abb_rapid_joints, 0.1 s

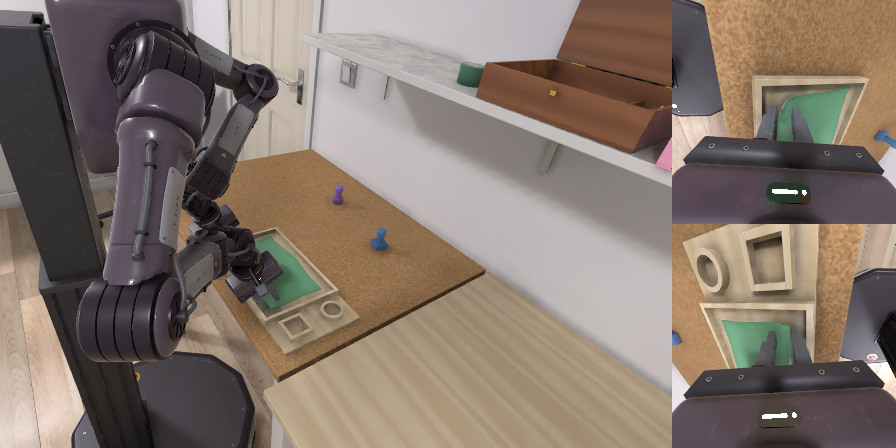R joints -29 48 -47 124 25 -54 -56, 254 -161 30, 40 5 -91, -91 -11 -40, 21. L joints 67 -5 -137 111 -77 -56 138, 226 58 29, 40 5 -91, 91 12 40, 21. Torso joints 828. Base. Camera -13 -805 709, 46 70 -54, 87 -48 11
T_ROB_R: MoveAbsJ [-29.0,48.0,-46.7,124.1,24.8,-53.7,-56.1], vmax, fine, tool0;
T_ROB_R: g_MoveTo 21.1;
T_ROB_L: MoveAbsJ [66.9,-5.1,-136.7,111.4,-77.0,-55.5,137.9], vmax, fine, tool0;
T_ROB_L: g_MoveTo 21.3;
Set_torso [828.3];
Set_base [0.0,0.0,0.0];

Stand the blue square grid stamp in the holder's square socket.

T_ROB_R: MoveAbsJ [-29.8,49.1,-44.6,128.2,22.9,-57.6,-54.8], vmax, fine, tool0;
T_ROB_R: g_MoveTo 26.1;
T_ROB_L: MoveAbsJ [69.3,-3.2,-133.8,115.7,-80.0,-54.0,140.5], vmax, fine, tool0;
T_ROB_L: g_MoveTo 26.3;
Set_base [0.0,0.1,0.0];
